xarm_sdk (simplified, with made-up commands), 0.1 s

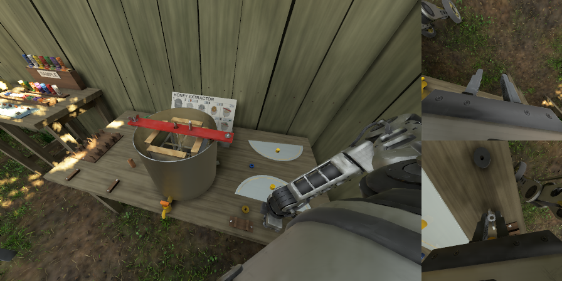R 170 -331 33, 0 0 -100, -65 76 0, 17. L 425 422 200, -1 0 -100, 59 81 0, 40. Base. Head -28 44. Camera 113 -39 671, 64 -34 -69, -47 -88 0
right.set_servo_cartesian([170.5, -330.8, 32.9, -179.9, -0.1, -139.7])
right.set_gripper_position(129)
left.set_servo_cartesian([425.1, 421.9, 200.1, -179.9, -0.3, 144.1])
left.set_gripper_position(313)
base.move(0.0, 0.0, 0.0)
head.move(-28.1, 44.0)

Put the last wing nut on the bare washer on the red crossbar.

right.set_servo_cartesian([183.0, -328.5, 79.9, -179.9, -0.1, -137.7])
right.set_gripper_position(0)
left.set_servo_cartesian([425.0, 422.0, 200.1, -179.9, -0.3, 144.1])
base.move(-0.1, 0.0, 0.0)
